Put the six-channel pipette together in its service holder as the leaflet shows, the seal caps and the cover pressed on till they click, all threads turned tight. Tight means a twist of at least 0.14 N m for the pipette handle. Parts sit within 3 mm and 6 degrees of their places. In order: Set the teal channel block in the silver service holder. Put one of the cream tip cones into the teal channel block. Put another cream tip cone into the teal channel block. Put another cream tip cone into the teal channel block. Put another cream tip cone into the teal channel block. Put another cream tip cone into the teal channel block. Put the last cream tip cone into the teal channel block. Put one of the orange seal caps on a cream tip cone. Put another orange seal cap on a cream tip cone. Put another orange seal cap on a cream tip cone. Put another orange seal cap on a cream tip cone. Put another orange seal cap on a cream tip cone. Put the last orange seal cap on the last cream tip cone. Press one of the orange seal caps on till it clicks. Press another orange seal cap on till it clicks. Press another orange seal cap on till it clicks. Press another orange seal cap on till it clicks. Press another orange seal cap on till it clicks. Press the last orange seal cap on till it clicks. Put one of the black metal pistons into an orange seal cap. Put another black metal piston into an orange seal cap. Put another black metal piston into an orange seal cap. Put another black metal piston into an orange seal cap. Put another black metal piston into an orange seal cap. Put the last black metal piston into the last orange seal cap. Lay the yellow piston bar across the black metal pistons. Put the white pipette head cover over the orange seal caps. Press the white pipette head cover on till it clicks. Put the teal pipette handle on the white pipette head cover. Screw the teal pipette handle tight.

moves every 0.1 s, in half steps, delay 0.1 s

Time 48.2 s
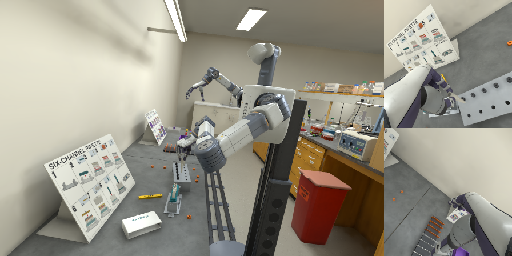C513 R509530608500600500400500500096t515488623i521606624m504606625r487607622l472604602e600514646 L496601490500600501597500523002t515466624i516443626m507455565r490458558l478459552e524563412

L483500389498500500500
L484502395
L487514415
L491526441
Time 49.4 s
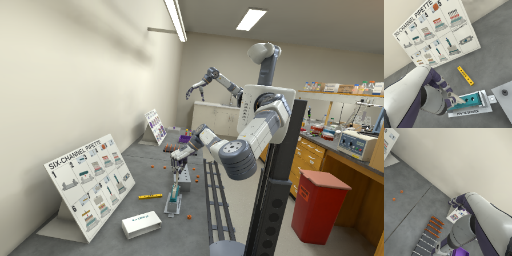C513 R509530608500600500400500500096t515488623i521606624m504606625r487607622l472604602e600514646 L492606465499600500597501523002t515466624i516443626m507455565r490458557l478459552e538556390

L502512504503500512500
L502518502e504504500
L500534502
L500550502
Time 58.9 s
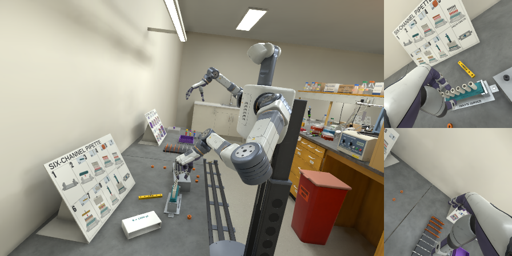C513 R509530608500600500400500500096t515488623i521606624m504606625r487607622l472604602e600514646 L501610455499600500599501515013t515472624i515434625m507455569r490459562l479462556e552552379

L547536410500512498500t500501500r500500502
L542546418500512498500m500500502l500500502
L533562435500510498500m500500502r499500502
L522576452r499500502l500500501
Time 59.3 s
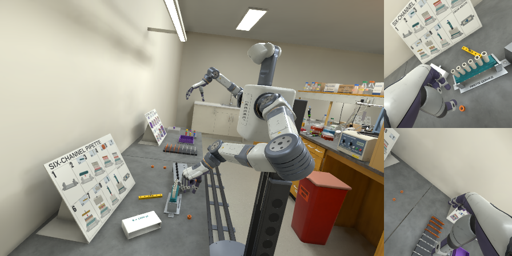C513 R509530608500600500400500500096t515488623i521606624m504606625r487607622l472604602e600514646 L509618440500600500600500508014t515473624i515433625m506455572r490459564l479461559e566543371

L512578475500502500500m500500501
L503572492m500501501r500501501
L500558500e487526511
L500542500m500501501
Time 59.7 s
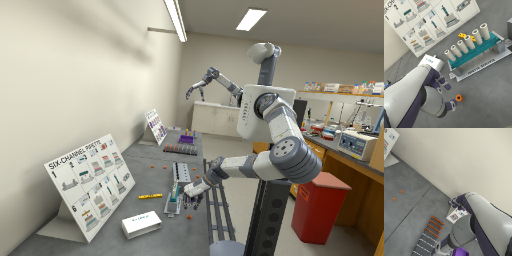C513 R509530608500600500400500500096t515488623i521606624m504606625r487607622l472604602e600514646 L512634435500600500600500506014t515473624i515433625m506456573r490460565l478461559e569546371

L498522500m500500501r500500501
hold
hold
hold
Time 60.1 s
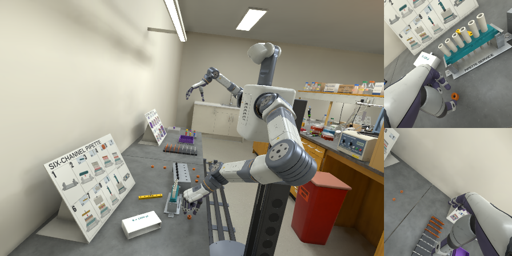C513 R509530608500600500400500500096t515488623i521606624m504606625r487607622l472604602e600514646 L511637435500600500600500506014t515473624i515433625m506456574r490460566l478461559e568547371

L500514500500502500500
L502528500t500496500i500505500
L502528500
L500514500t500496500i500505500
Lt500496500i501505500
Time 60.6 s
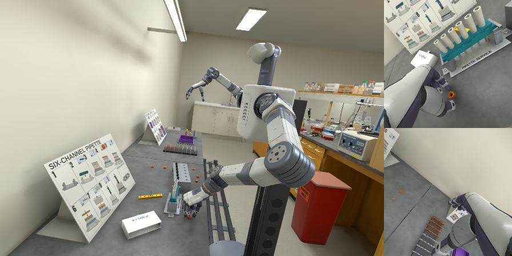C513 R509530608500600500400500500096t515488623i521606624m504606625r487607622l472604602e600514646 L512641435500600500600500505009t515470624i515436625m506456574r490460566l478461559e568549372

L500502500i501505500
Lt500501500i500502500
Lt500496499i500504499m500500499r500500499
Lt501493498i501506498m500500497r500500497l501499498
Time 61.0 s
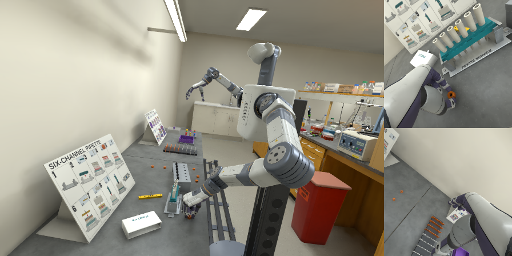C513 R509530608500600500400500500096t515488623i521606624m504606625r487607622l472604602e600514646 L511641435500600500600500505006t515469625i516440626m506456574r490460566l478461559e568549372

hold
Lt501492498i501507498m500500497r500500497l501499497
L500490500m500500497r500500497
L500472500m500500497r500500497l500500498
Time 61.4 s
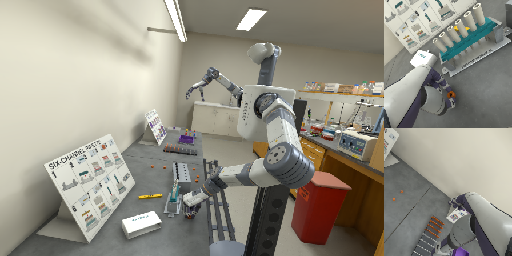C513 R509530608500600500400500500096t515488623i521606624m504606625r487607622l472604602e600514646 L512641435500600500600500505004t515468624i516441625m506456571r490460563l479460557e568549372

L500448500m500500497r500500497l500500498
L500430500
L496418506m500500497r500499498l500499498
L489414519
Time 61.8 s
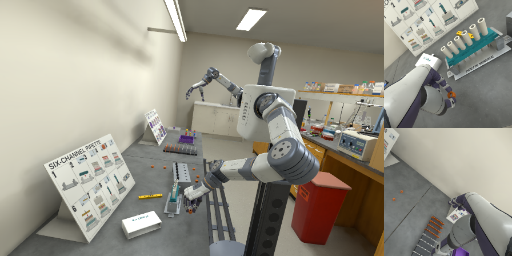C513 R509530608500600500400500500096t515488623i521606624m504606625r487607622l472604602e600514646 L512632435500600500600500505004t515468624i516441626m506456567r490460560l479460554e569545370

L477422540
L463438565500500502500m500500499r500499499l500499499e447524520
L453456584
L447470593500500502500
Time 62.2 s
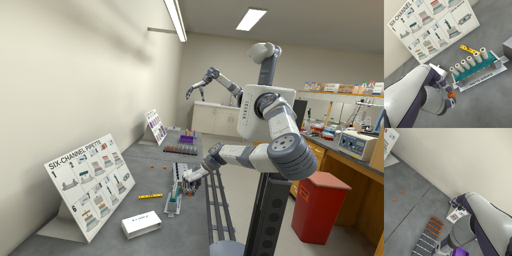C513 R509530608500600500400500500096t515488623i521606624m504606625r487607622l472604602e600514646 L506616445499600500600501505004t515468624i516441626m506456565r490458558l478459552e561546373

L447482594500500502500
L449486590500500504500
L460494573e435540559
L476510546e459524541
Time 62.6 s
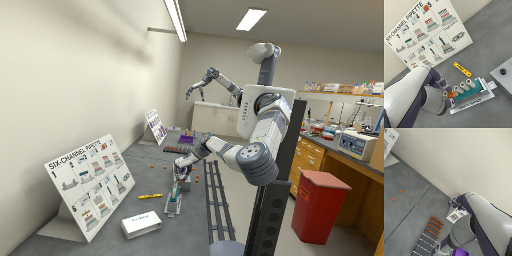C513 R509530608500600500400500500096t515488623i521606624m504606625r487607622l472604602e599514646 L497612461497600500600503505004t515468624i516441626m506456565r490458558l478458552e548555383

L488516521
L496512506
hold
hold
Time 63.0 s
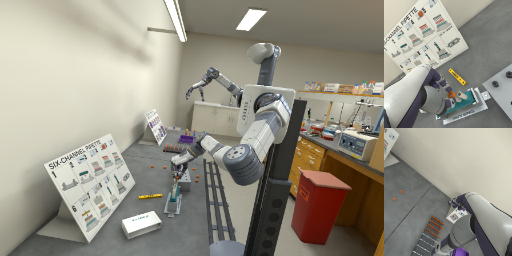C513 R509530608500600500400500500096t515488623i521606624m504606625r487607622l472604602e599514646 L493614468497600500600503505004t515468624i516441626m506456565r490458558l478458552e542559388

hold
L499500512498500502500
L498502522
L500508520
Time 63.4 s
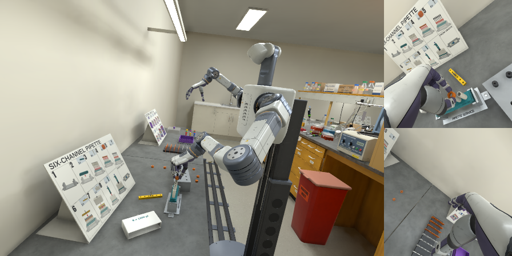C513 R509530608500600500400500500096t515488623i521606624m504606625r487607622l472604602e600514646 L493614468496600500600504505004t515468624i516441626m506456565r490458558l478458552e542559389

L499514508
L500514502
L500512500
L500510500
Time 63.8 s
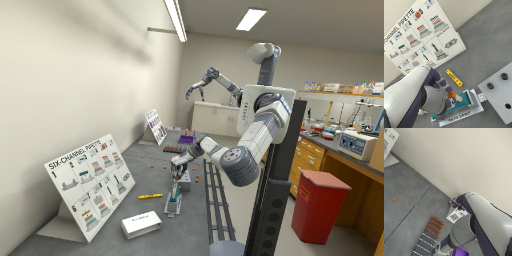C513 R509530608500600500400500500096t515488623i521606624m504606625r487607622l472604602e600514646 L493616471496600499600504505004t515468624i516441626m506456565r490458558l478458552e541562392

L500508500
hold
hold
hold
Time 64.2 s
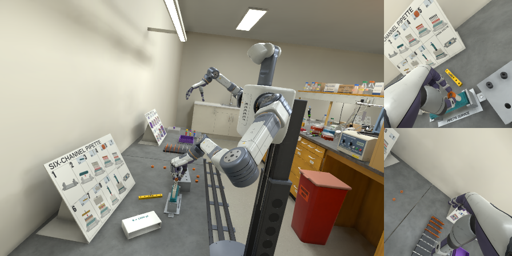C513 R509530608500600500400500500096t515488623i521606624m504606625r487607622l472604602e600514646 L493618471496600499600504505004t515468624i516441626m506456565r490458558l478458552e541562392

hold
Lt501495499i500504499
L500498500t500499500i500501500
Lt500502500i500499500
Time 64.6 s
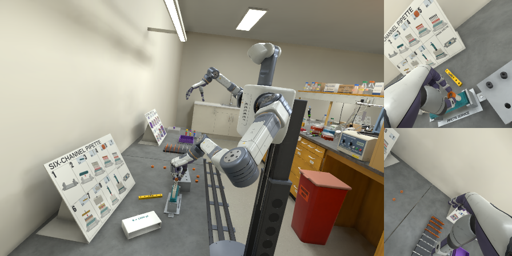C513 R509530608500600500400500500096t515488623i521606624m504606625r487607622l472604602e600514646 L493618471496600499600504505004t515468624i516440626m506456565r490458558l478458552e541562392

L500496500t500504500i500497500
L500488500t500505500i499493500m500500501r500500501l500500501
L502476502t500504500m500502503r500500502l500500502
L509472515t500502500m500502504l501502505
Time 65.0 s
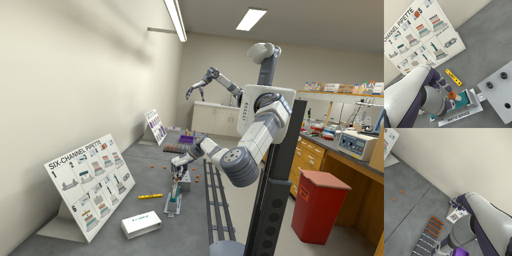C513 R509530608500600500400500500096t515488623i521606624m504606625r487607622l472604602e600514646 L493616471496600499600504505012t515472624i515435626m507456566r490458559l478458553e541562392

L521476534m500502504r500503504l500501503
L537494561m500500502r500502504e472530548
L551514582500500498500i500501499m500500502l500500502e470546571
L560526594m500500502r500500502e475558586
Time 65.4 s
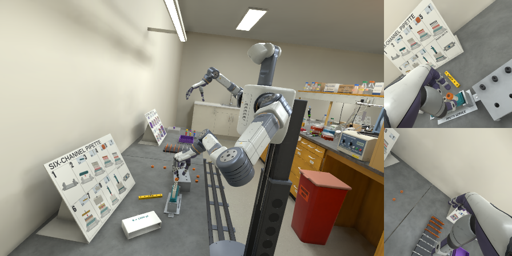C513 R509530608500600500400500500096t515488623i521606624m504606625r487607622l472604602e599514646 L498613479496600499600504505013t515474624i515432626m507458570r490461563l478459556e536567400

L562530595500498496500m500500502r500500502e484562596
L562530595m500500502e490558597
L562530595m500499502r500499501l501501501e496554601
L560530596500500498500r500499501e502550600
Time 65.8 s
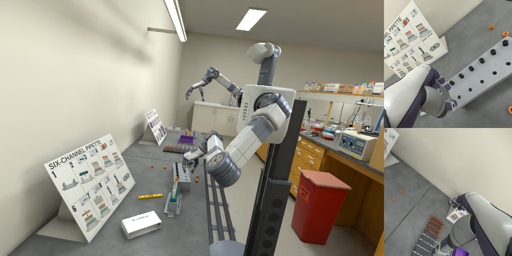C513 R509530608500600500400500500096t515488623i521606624m504606625r487607622l472604602e600514646 L509618496498600499600502506013t515474624i515433625m507458572r490461565l478460558e534576415

L555536588e509544594
L546548573502500498500m499499501e518536573
L534562553e522530550
L518564529
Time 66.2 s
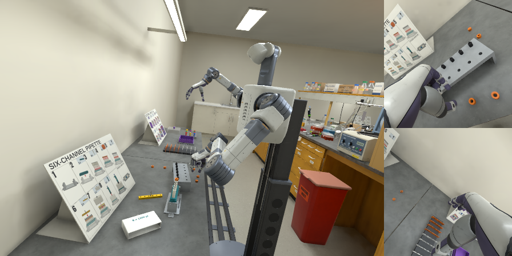C513 R509530608500600500400500500096t515488623i521606624m504606625r487607622l472604602e600514646 L521627516499600500600501506013t515474624i515433625m506457573r490460566l479461559e537587435

L509556509
L500534500
L500514498
hold
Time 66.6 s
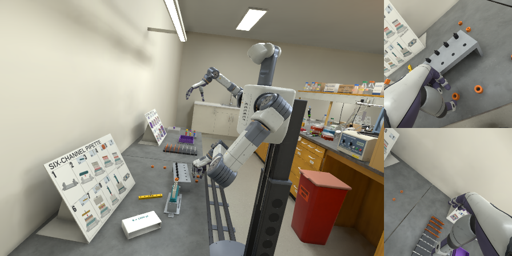C513 R509530608500600500400500500096t515488623i521606624m504606625r487607622l472604602e599514646 L522636518499600500600501506014t515474624i515433625m506457574r490460566l479461559e539589436

hold
hold
L500516500500502498500
L500532500t500495500i500504500
L500530498
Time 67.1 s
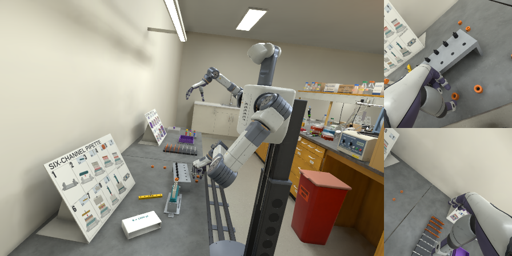C513 R509530608500600500400500500096t515488623i521606624m504606625r487607622l472604602e599514646 L522637518499600500600501506014t515474624i515433625m506457574r490460566l479461559e539589436

L500514500t500495500i500504500
L500504500t500496500i500504500
Lt500496500i500504500
Lt500495500i500505500
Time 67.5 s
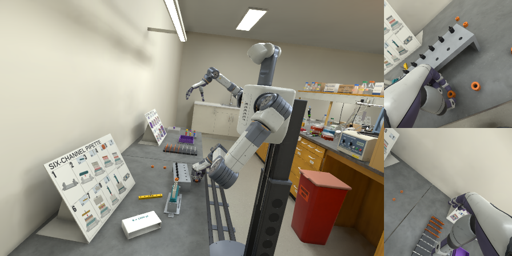C513 R509530608500600500400500500096t515488623i521606624m504606625r487607622l472604602e599514646 L522642518500600500600500505006t515468624i515437625m506457574r490460566l479461559e540590436

Lt500498499i500502499
Lt501494498i501506498m500500498r500500498l500500499
Lt501493498i501507498m500500497r500500497l500500497
Lt501492498i501507498r500500497
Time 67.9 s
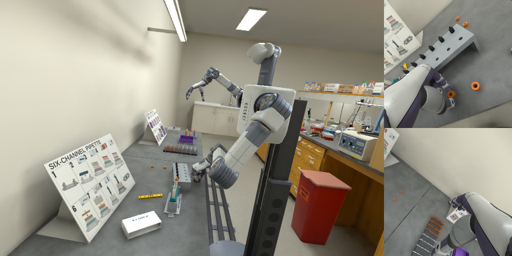C513 R509530608500600500400500500096t515488623i521606624m504606625r487607622l472604602e600514646 L522642518500600500600500505004t515467624i515439625m506457573r490460565l479461559e540590436

L500490500m500500497r500500497l501500498
L500470500m500500497r500500497l501499498e486492501
L493448493m500500497r500500497l500499498e479484494
L486434477e478478480
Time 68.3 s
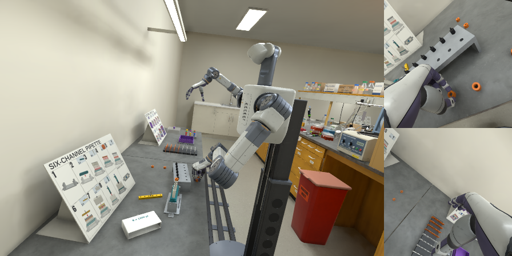C513 R509530608500600500400500500096t515488623i521606624m504606625r487607622l472604602e599514646 L523639518500600500600500505003t515466624i516440625m506456570r490460561l479460556e540589436

L474434454m500500497r500499498l500500498e480474455
L465442433e481466433
L457450419e485460419
L453456411500500502500m500499498r499499499l500499499e491454410
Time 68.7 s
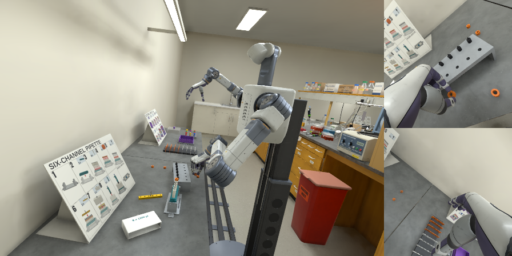C513 R509530608500600500400500500096t515488623i521606624m504606625r487607622l472604602e600514646 L518626509500600500600500505004t515466624i516440625m506456566r490459559l479460553e535584428

L451458412e499450410
L451458412498500502500e505446411
L451458412498500502500e511442411
L453460411e517440412
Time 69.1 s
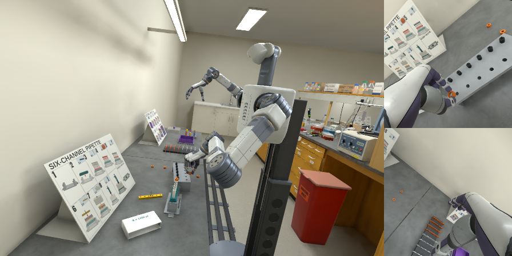C513 R509530608500600500400500500096t515488623i521606624m504606625r487607622l472604602e600514646 L508617491499600500600501505004t515466624i516440625m506455565r490458558l478459552e535574409

L453460411500498502500e521436414
L451458410
L455472417500500502500
L463496433
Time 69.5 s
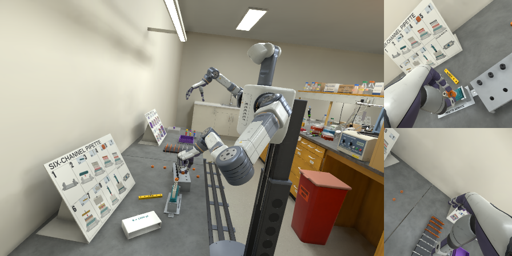C513 R509530608500600500400500500096t515488623i521606624m504606625r487607622l472604602e600514646 L499609473497600500600503506004t515466624i516440625m506455565r490458558l478459552e539561392

L474522454
L486538475
L495536490
hold
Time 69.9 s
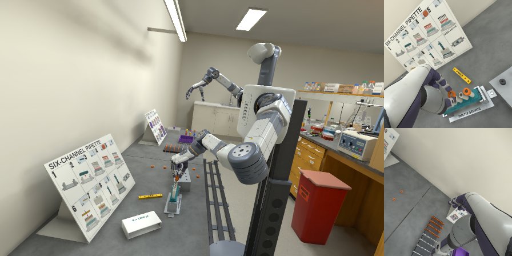C513 R509530608500600500400500500096t515488623i521606624m504606625r487607622l472604602e600514646 L493611463497600500600503505004t515466624i516440625m506455565r490458558l478459552e545556385

L500504500
hold
hold
L501502514500500502500
L500502524498500502500
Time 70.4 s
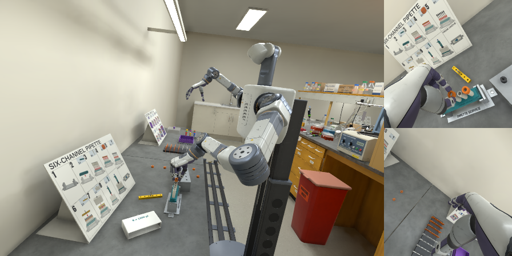C513 R509530608500600500400500500096t515488623i521606624m504606625r487607622l472604602e599514646 L493614463497600500600503506004t515466624i516440625m506455565r490458558l478459552e546557385

L500508522
L499512508
L500514500
L502512498
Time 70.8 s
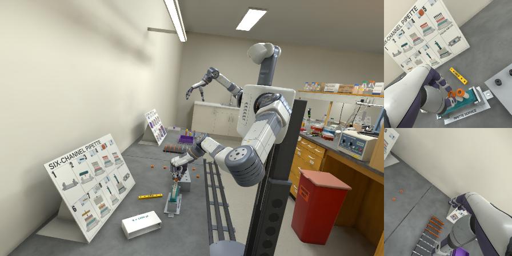C513 R509530608500600500400500500096t515488623i521606624m504606625r487607622l472604602e599514646 L493615466496600499600504505004t515466624i516440625m506455565r490458558l478459552e544560388

L502510500e498498500
L500508500
hold
hold
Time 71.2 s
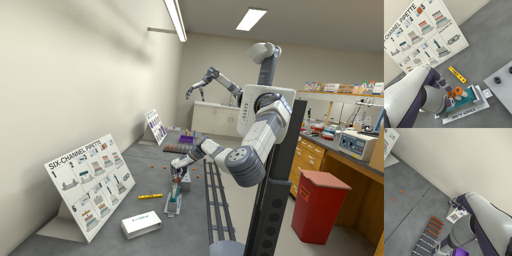C513 R509530608500600500400500500096t515488623i521606624m504606625r487607622l472604602e600514646 L493617466496600499600504505004t515466624i516440625m506455565r490458558l478459552e544560388

hold
Lt500494499i501505499
L500498500t500498500i500502500
Lt500501500i500499500
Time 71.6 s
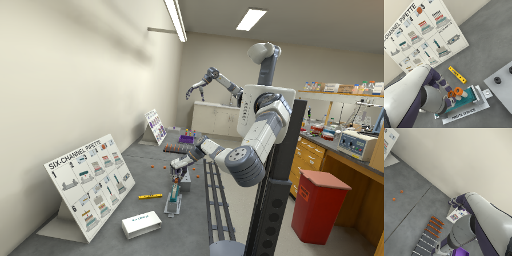C513 R509530608500600500400500500096t515488623i521606624m504606625r487607622l472604602e600514646 L493618466496600499600504505004t515466625i516439626m506455565r490458558l478459552e544560388

L500494500t500503500i500497500
L500474500t500505499i500495499
L500450502t500506500i499495500m500500502r500500502l500502502
L507444515t500504500i499497500m500503505l500502503
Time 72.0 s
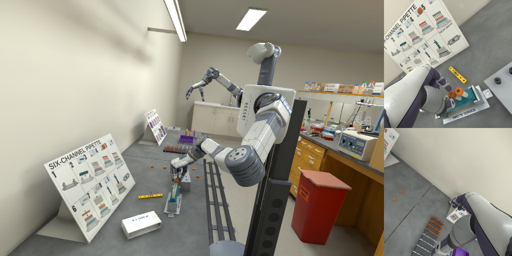C513 R509530608500600500400500500096t515488623i521606624m504606625r487607622l472604602e600514646 L493616466496600499600504505009t515469625i516436625m506455564r490458558l478459552e544559388

L515458533m500501504r500501506l500501502
L529488560l501500502e465526545
L539512581500500498500m500500502r500501505e461546567
L546528595m500500502r500500502l500500502e463558583
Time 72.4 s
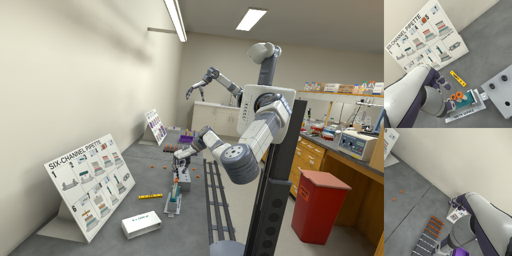C513 R509530608500600500400500500096t515488623i521606624m504606625r487607622l472604602e600514646 L496608472496600499600504505014t515473624i515433625m506457569r490459563l478460555e539560392

L546536595m500500502r500500502l500500502e471562591
L548540596500500498500m500500502r500500501e480562596
L546538595m500500502l501500502e488558597
L546538597502500498500m500500502e492552599
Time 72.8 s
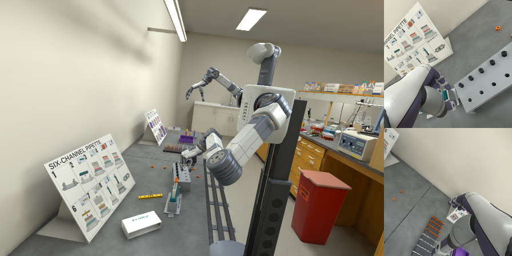C513 R509530608500600500400500500096t515488623i521606624m504606625r487607622l472604602e599514646 L505614491497600499600503505013t515473624i515433625m506457571r490460566l478461558e533572409

L546538597m500500502e498548598
L548538596l500500501e506544600
L548538594500500498500m500499502e512538599
L546538595e518532597
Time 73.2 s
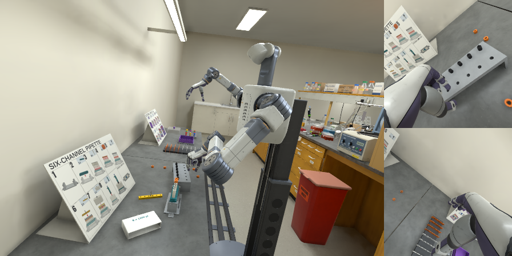C513 R509530608500600500400500500096t515488623i521606624m504606625r487607622l472604602e599514646 L514622511498600499600502506013t515473625i515433625m506458573r490460566l479461559e532582430

L545540591e521528593
L538546577e524524574
L527550556502500500500e524520552
L514542529e516512525
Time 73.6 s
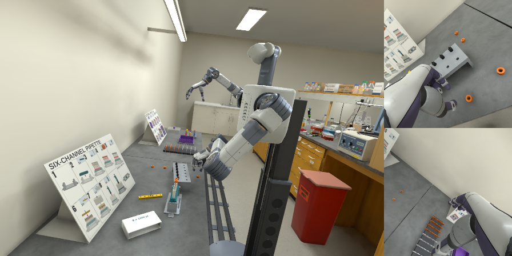C513 R509530608500600500400500500096t515488623i521606624m504606625r487607622l472604602e600514646 L523630529499600499600501506014t515473625i515433625m506457574r490460566l479461560e536588448

L505528510
hold
hold
L500500500
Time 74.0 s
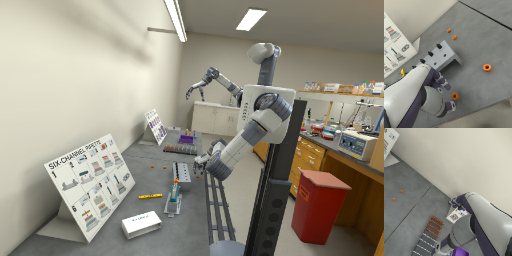C513 R509530608500600500400500500096t515488623i521606624m504606625r487607622l472604602e599514646 L525637533499600500600501506014t515473625i515433625m506457574r490460566l479461560e539590452

hold
hold
L500516500500500498500
L500532500t500494500i500505500
L500530500500500498500
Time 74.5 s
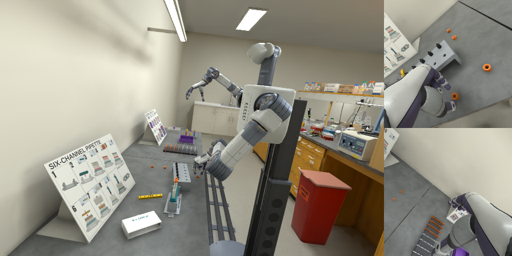C513 R509530608500600500400500500096t515488623i521606624m504606625r487607622l472604602e599514646 L525638533499600500600501506014t515473625i515433625m506457574r490460566l479461560e539590452

L500516500t500495500i501506500
Lt500495500i501506500
Lt500495500i501506500
Lt500498499i500504499
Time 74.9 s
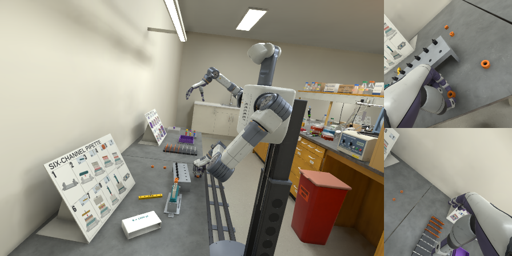C513 R509530608500600500400500500096t515488623i521606624m504606625r487607622l472604602e599514646 L525641533500600500600500506005t515468625i515438626m506457574r490460566l479461560e540591451

Lt501494498i501508497m500500498r500500498l500500498
Lt501493497m500500497r500500497l501500497
Lt501491498i501508498m500500497r500500497
Lm500500497r500500497l501499498
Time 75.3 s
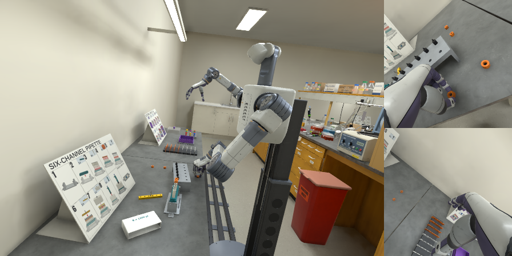C513 R509530608500600500400500500096t515488623i521606624m504606625r487607622l472604602e600514646 L525641533500600500600500506004t515467624i515440625m507456572r490460564l479461557e540591451

L500494500m500500497r500500497l500500498
L500484500m500500497r500500497l500500498
L495464490
L488446471i501509497m500500497r500499497l500499498e478484474
